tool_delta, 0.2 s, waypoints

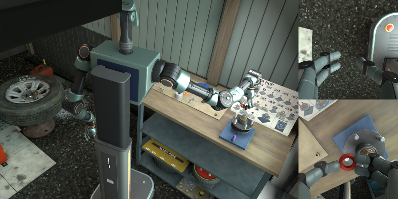R 674 991 1237, 1 100 0, 42 -1 -91, 24, tips 0 -23 130, 12 18 131, -12 18 131. L -370 1434 1292, -12 99 3, 88 12 -46, 30, tips 0 24 145, 12 -23 147, -12 -23 147. Base. Camera 2028, 4 62 79, 100 -6 0

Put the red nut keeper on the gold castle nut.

R500501500501499500485t500506497i500494498m500495498 L501501499500500500501t500500500i500500500m500500500 B464478500
